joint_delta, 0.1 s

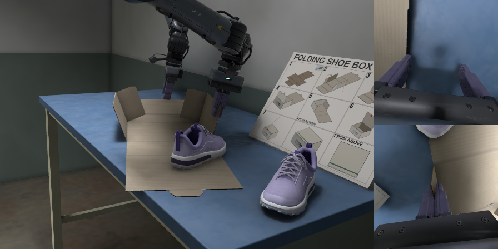R joints -18 9 -24 92 -39 -81 -31, 189 -112 83, -21 -1 -98, -97 -9 21, 5. L joints -23 54 -48 97 -28 -44 88, 40 333 49, -18 5 -98, -5 100 6, 93. Torso joints 709. Base. Camera 30 -1164 328, 7 96 -26, 100 -5 5

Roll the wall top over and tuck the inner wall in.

R504505487497508501505495 L464545497550571578465501 B500500500
